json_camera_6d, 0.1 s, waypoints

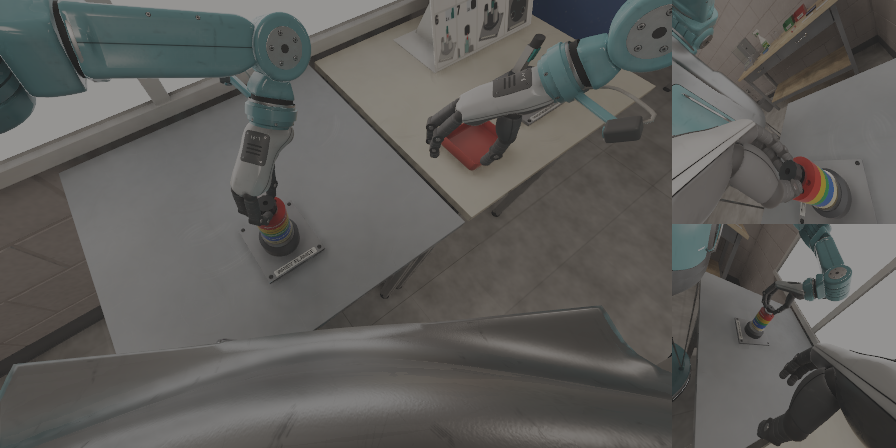R 196 -111 450, 0 45 89, -96 -24 12, 62, tips 15 8 124, 22 85 125, 4 85 125. L -115 -34 470, 1 45 89, 30 -85 42, 23, tips 15 -27 124, 22 -66 125, 4 -65 125. Base. Camera 1358, 0 -44 -90
{"right": {"position": [0.196, -0.111, 0.450], "rotation": [-0.269, 0.862, -0.431, -0.963, -0.240, 0.120], "gripper": 0.062, "thumb": [0.015, 0.008, 0.124], "index": [0.022, 0.085, 0.125], "middle": [0.004, 0.085, 0.125]}, "left": {"position": [-0.115, -0.034, 0.470], "rotation": [-0.954, -0.264, 0.142, 0.299, -0.854, 0.425], "gripper": 0.023, "thumb": [0.015, -0.027, 0.124], "index": [0.022, -0.066, 0.125], "middle": [0.004, -0.065, 0.125]}, "base": [0.000, 0.000, 0.000]}

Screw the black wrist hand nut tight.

{"right": {"position": [0.195, -0.111, 0.449], "rotation": [-0.269, 0.862, -0.430, -0.963, -0.241, 0.119], "gripper": 0.063, "thumb": [0.015, 0.008, 0.124], "index": [0.022, 0.085, 0.125], "middle": [0.004, 0.086, 0.125]}, "left": {"position": [-0.116, -0.034, 0.470], "rotation": [-0.836, -0.492, 0.242, 0.548, -0.751, 0.369], "gripper": 0.009, "thumb": [0.017, -0.050, 0.116], "index": [0.021, -0.053, 0.121], "middle": [0.004, -0.058, 0.123]}, "base": [0.000, 0.000, 0.000]}
